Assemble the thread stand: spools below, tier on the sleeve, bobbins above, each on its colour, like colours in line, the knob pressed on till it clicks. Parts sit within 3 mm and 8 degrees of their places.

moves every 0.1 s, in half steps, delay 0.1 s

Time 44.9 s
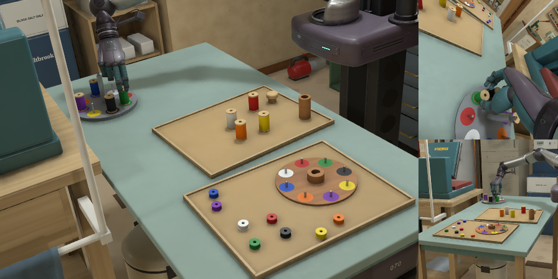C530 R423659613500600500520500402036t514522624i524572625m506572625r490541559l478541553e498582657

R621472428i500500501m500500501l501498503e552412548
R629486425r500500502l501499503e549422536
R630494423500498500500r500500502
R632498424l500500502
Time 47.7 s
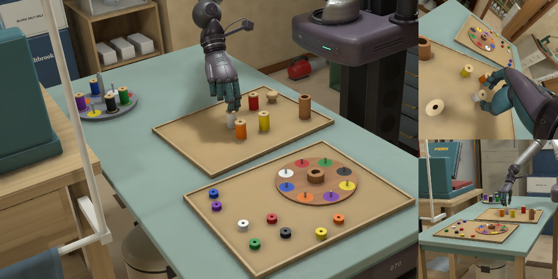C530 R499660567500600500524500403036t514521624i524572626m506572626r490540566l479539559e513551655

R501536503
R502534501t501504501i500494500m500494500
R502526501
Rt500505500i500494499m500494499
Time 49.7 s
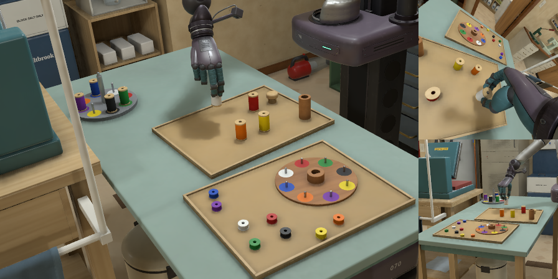C530 R486651577500600500510500401021t515528624i524564625m506565625r490541557l479541552e521547662

R384492591500526500500t502516496r499501499l500501499
R383498593500526500500
R384500591500526500500
R384500591502526501500r500502499
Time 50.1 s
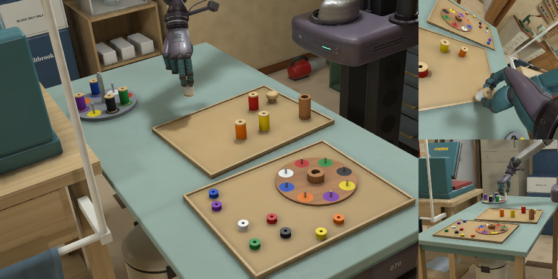C530 R467650592500600499496499400021t515528624i524564625m506565625r490542556l478542551e521551668

R385498589502526501500
R384498591502526501500
R384498591500526500500
R384500591500526500500
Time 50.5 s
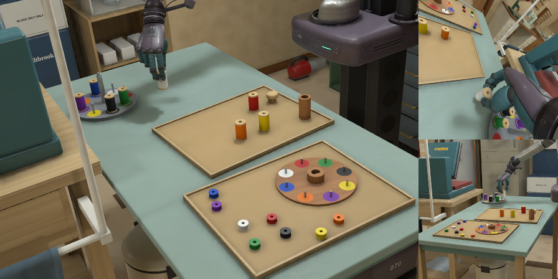C530 R448650606501600500481500402021t515528624i524564625m506565625r490543555l478542551e518556670

R385498589500524500500
R385498589502524501500
R387500590501526503500
R387504588501526503500
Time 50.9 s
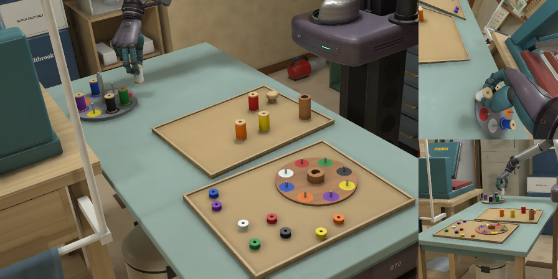C530 R431650619501600500470500405021t515528624i524564625m506565625r490543555l478542551e514562670

R393508584501524503500
R403514574500520500500
R424520559500514500500
R448526542
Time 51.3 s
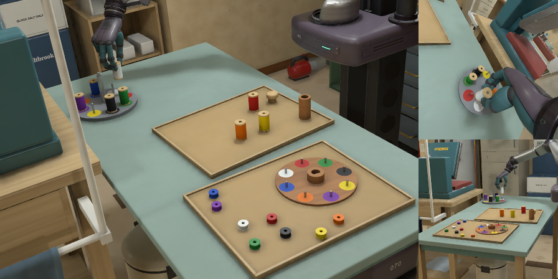C530 R412653633501600499457500410021t515528624i524564625m506565625r490543555l478542551e505575666

R469524525
hold
hold
Rt503515496i498491497
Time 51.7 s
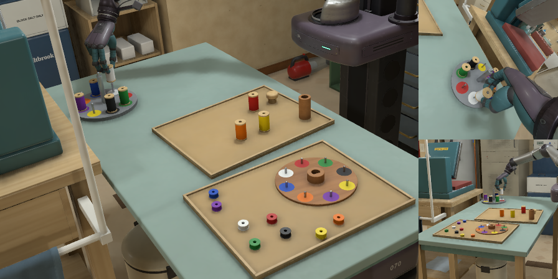C530 R408656637501600499456500410021t515528624i524564625m506565625r490543555l478542551e502581665

hold
hold
hold
hold
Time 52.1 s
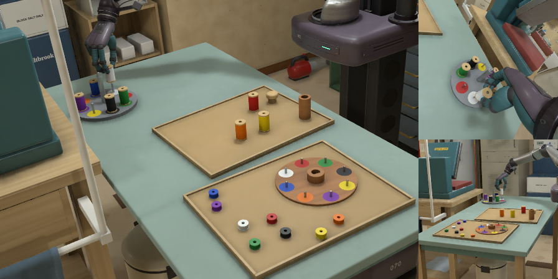C530 R408656637500600500456500410021t516528624i523564625m506564625r490543555l478542551e502581665

hold
R505496498
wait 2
R503498499
hold
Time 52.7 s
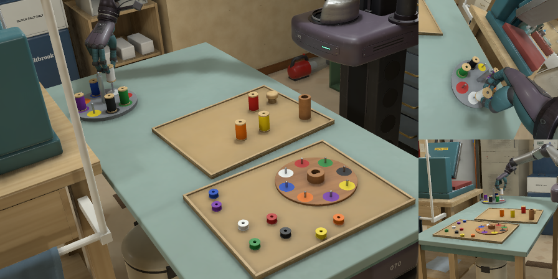C530 R408656636500600500456500410021t516528624i523564625m506564625r490543555l478542551e502581665

hold
R503500499
R503502497
R503504497
R505506498t501516495m500494498
R504508500
R504512500
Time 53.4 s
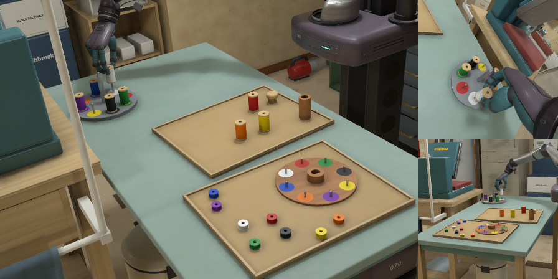C530 R408657636500600500456500410021t516528624i523564625m506564625r490543555l478542551e502581665

R503524499
R503536499
R503544499
R502540501
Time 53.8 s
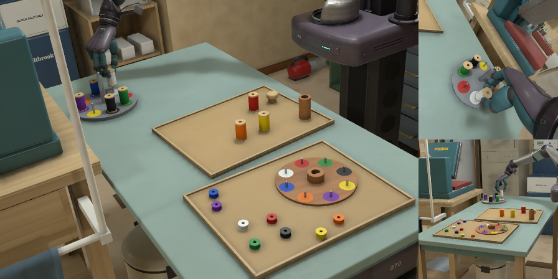C530 R409661636501600499456500410021t515528624i523564625m506564625r490543555l478542551e501584665

R502528501
hold
hold
hold
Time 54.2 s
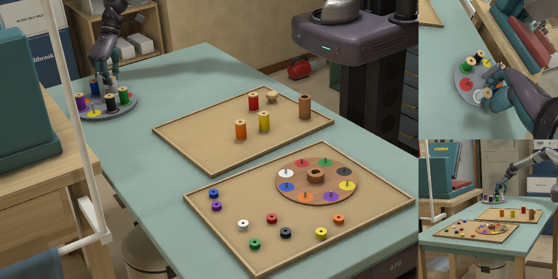C530 R408666636500600499456500410021t515528624i523564625m506564625r490543555l478542551e501586665

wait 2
R503498499t501508498i500495499m500497499
R503496499t500500501i500499500m500499500
Rt500498500i500502500m500502500
R503492499t500496500i499504500m500504500
R504472500t500495499i500507500m500507500r500499502l500499501
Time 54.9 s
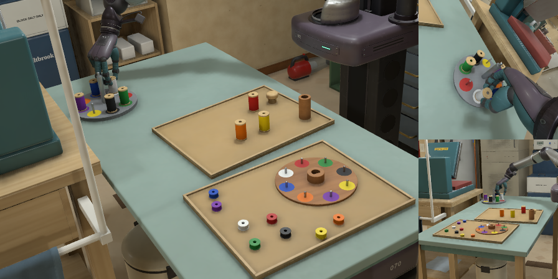C530 R408666636500600500456500410025t515526625i524566625m506566625r490543555l478542551e501586665

R510448495502498501500t500495500i500506500m500506500r500496504l501497503
R543436482500492500500t500497500r500499505l500499504
R580442464500482500500r500499503l500499503e549422536
R613458451500476500500r500500506l500499506
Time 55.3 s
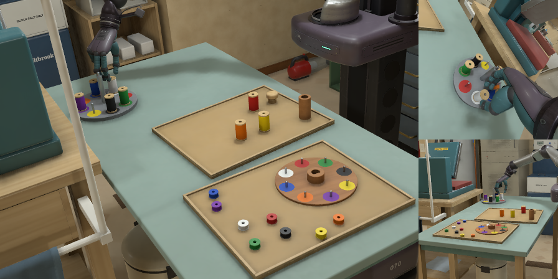C530 R410660636500600500457500410036t515521624i524572625m506572625r490540559l478540553e503581666

R630474445500474500500
R636486440500472500500r500499505
R639494439500472500500r500500502
R639498439500472500500
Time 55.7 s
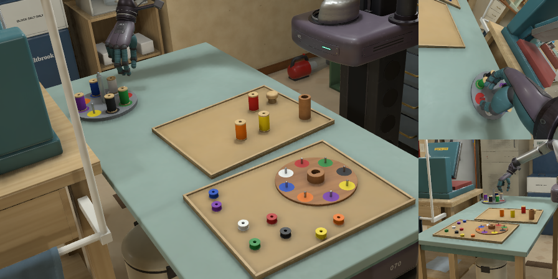C530 R428654627500600500469500405036t515521624i523572625m506572625r490540565l478539559e513568672

R639498439498474499500
R640498440498474499500l501500500
R639498439498472499500
R639498439500472500500
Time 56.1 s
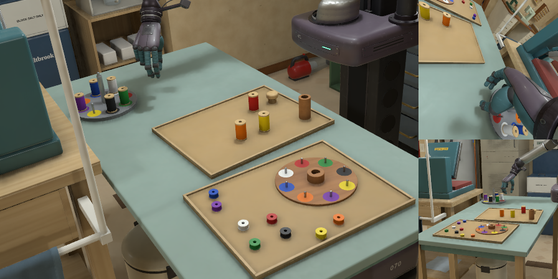C530 R450654618500600500484500401036t515521624i523572625m506572625r490540566l478539559e521559676

R639498439501472498500
R639498439501474498500
R638498441501474498500
R639500439498472499500
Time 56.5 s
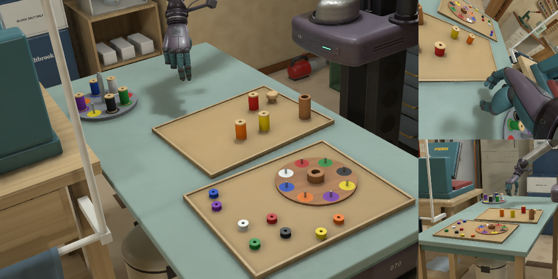C530 R472654608500600500499500400036t515521624i523572625m506572625r490540566l479539559e528552677

R638500441498472499500
R638502441498472499500
R633506442500474500500
R623512446500478500500
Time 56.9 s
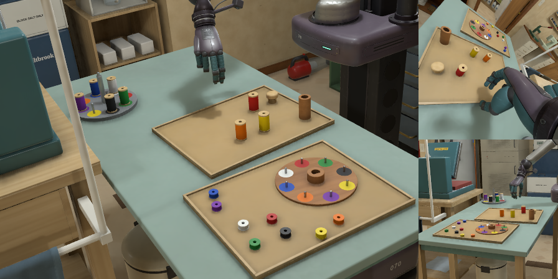C530 R497654597500600500516500401036t515521624i523572625m506572625r490540566l479539559e533546675

R605520454500482500500
R579526468
R551530479
R528522489
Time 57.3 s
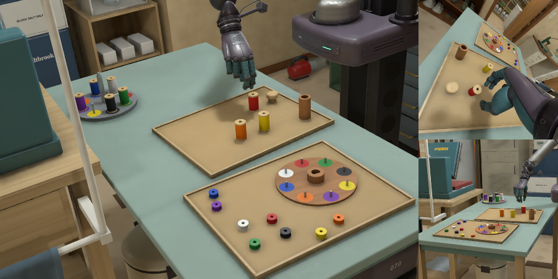C530 R512657590500600500525500403037t515521624i523572625m506572625r490540566l479539559e532545673

hold
hold
hold
hold
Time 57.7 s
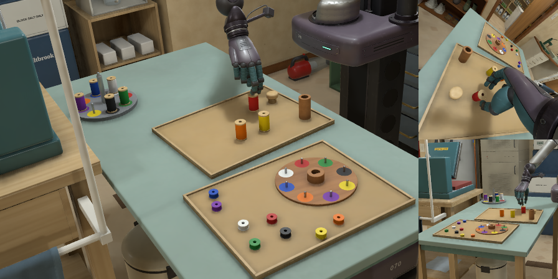C530 R515660589500600500526500403037t515521624i523572625m506572625r490540566l479539559e530546672

hold
hold
R500502500
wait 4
R502512501
R502526501
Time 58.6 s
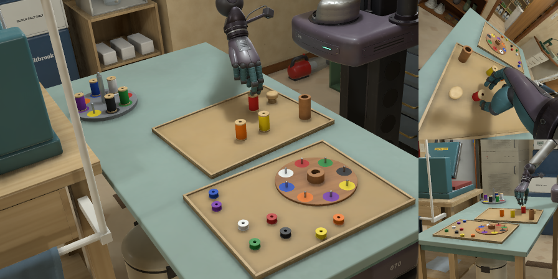C530 R515660589500600500526500403037t515521624i523572625m506572625r490540566l479539559e529546672

R502534501
R501534503t500505500i500495500m500496500
R502524501
R502516501i500495500m500496500
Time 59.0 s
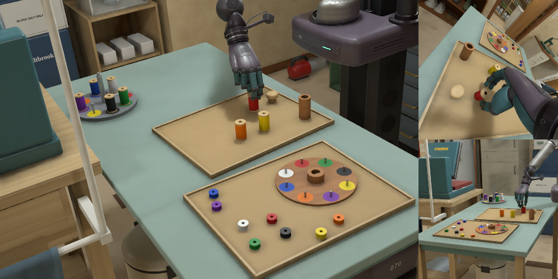C530 R515665589500600500526500403032t515523624i524570625m506571625r490540566l479539559e525550672

Rt500504500i500495500m500496500
Rt500504500i500496500m500496500
Rt500504500m500496500
Rt501503499m500499499
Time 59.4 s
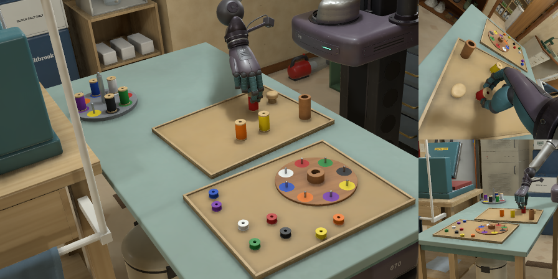C530 R515667589500600500526500403024t515527625i524565626m506566625r490540566l479539559e524551672

Rt501510497i499496498m500497498r500500498l500501498
Rt502516495i499493497m500494497r500500497l501500497
Ri499492498
Rt502515496i499491498m499493498r500500497l501500497
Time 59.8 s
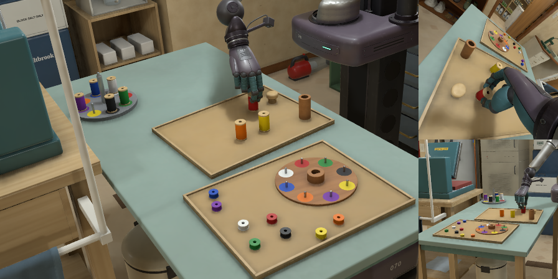C530 R515667589500600500526500403022t515529624i524565625m507566624r490540564l479539557e524551672

R500486500500502500500r500500497
R499462502500508500500l500500498
R485436507500518500500r500500497l500500498
R461418517500532500500
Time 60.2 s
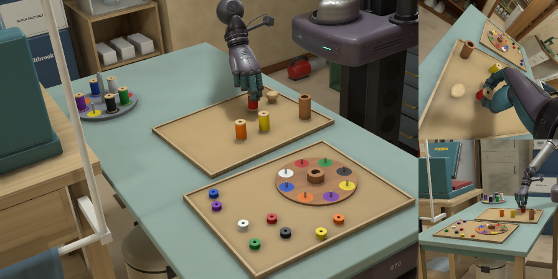C530 R515665589500600500525500403021t515529624i524565625m506565624r490540561l479539555e526549672

R431422529500544500500r500501497l500501498
R406438539500550500500
R391460544500552500500
R381478549500552500500t501515496r499501499l500501499
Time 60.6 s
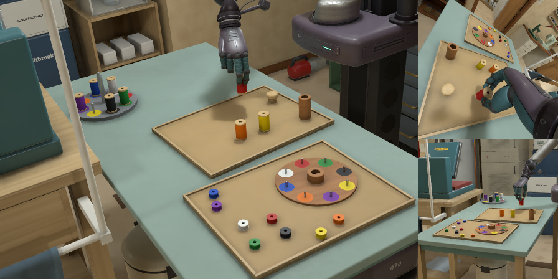C530 R506653593500600500504500400021t515529624i524565625m506565624r490541558l479540552e538541673

R378488550500552500500
R376496551500552500500
R376498549500554500500r500501499l500501499
R378500550500554500500
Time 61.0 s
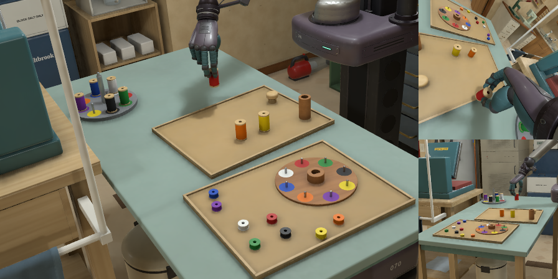C530 R487650601500600500475500403021t514529624i524565625m506565625r490542557l478541552e539540673

R378498550499554502500
R378498550501552503500
R378498550501552503500
R378498550502552501500
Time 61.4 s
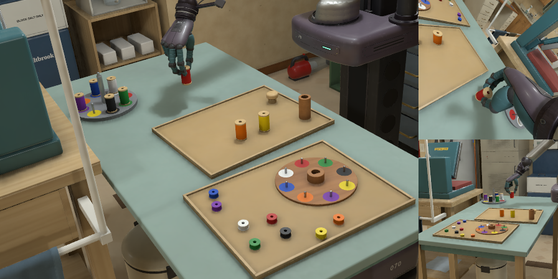C530 R467650609501600499448500415021t514529624i524565625m506565625r490542556l478542551e534541670

R378498550502552501500
R378498550500552500500
R378500550499552502500
R378502550501554503500
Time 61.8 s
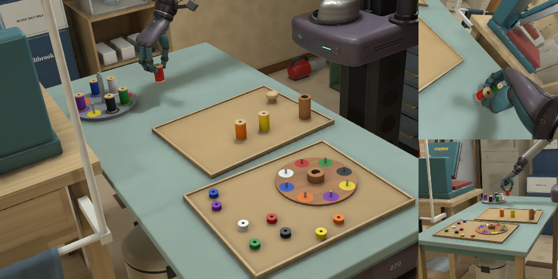C530 R447650617501600500426501433021t514529624i524565625m506565625r490542556l478542551e527542663

R384508546501550503500
R394512541501542503500
R416520534502530501500
R441526527502518501500
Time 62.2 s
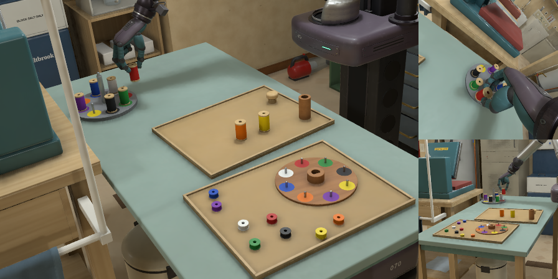C530 R427652624501600499410500456021t514529624i524565625m506565625r490542556l478542551e518545653

R464524516
R483516506
hold
hold
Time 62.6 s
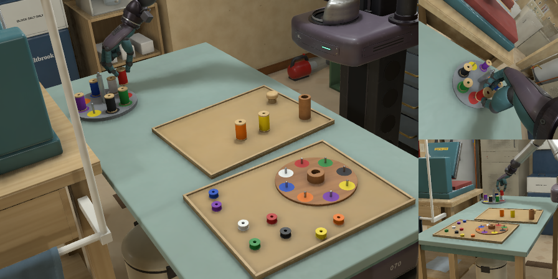C530 R419656628501600500407501464021t514529624i524565625m506565625r490542556l478542551e512549650

hold
hold
hold
R504498500
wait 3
R503500499
R503504497t502515496i498490497m501494498r500501499
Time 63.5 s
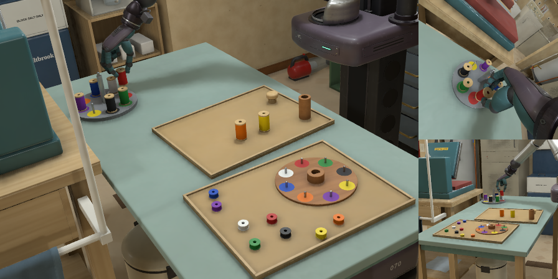C530 R419656628500600500407500464021t514529624i524565625m506565625r490542556l478542551e512550650

R503508497
R503514499
R503526499
R502538501
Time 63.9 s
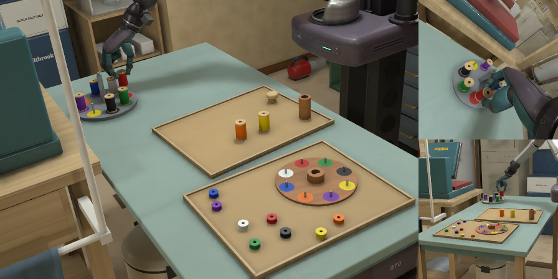C530 R419658628500600500407500464021t514529624i524564625m507565625r490543556l478542551e512550650

R502544501
R502540501
R503528499
hold
